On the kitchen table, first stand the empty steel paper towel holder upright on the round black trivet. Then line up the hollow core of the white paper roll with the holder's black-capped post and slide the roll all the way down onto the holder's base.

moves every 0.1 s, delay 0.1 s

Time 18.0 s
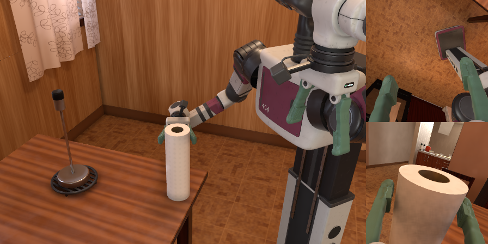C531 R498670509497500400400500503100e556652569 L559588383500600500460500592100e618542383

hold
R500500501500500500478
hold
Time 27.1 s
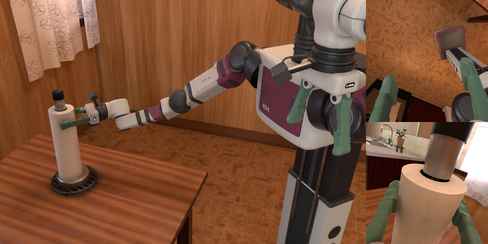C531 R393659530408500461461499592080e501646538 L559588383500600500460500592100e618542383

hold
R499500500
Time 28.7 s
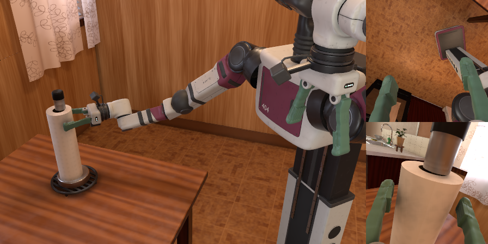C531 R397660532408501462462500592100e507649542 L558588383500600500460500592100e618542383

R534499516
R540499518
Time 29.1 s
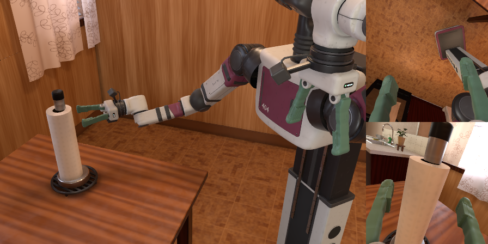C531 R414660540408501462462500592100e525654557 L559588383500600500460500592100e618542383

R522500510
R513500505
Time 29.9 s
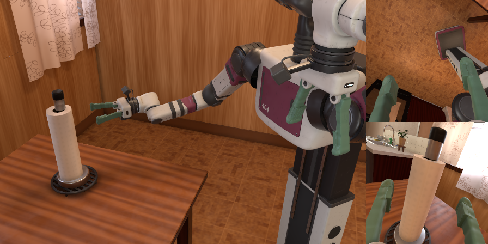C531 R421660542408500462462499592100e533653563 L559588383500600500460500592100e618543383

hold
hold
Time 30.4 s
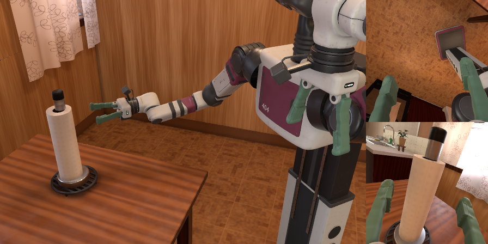C531 R421660542408500462462499592100e533653563 L559588383500600500460500592100e618543383

done
